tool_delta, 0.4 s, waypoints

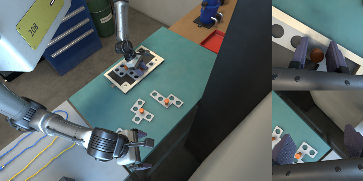R -53 611 154, 57 82 7, 12 0 -99, 94. L -63 780 649, 48 85 -23, -43 0 -90, 37. Base. Camera 820, -10 83 54, 99 12 0

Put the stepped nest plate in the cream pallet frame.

R500500500 L519502474499500501503 B500500500
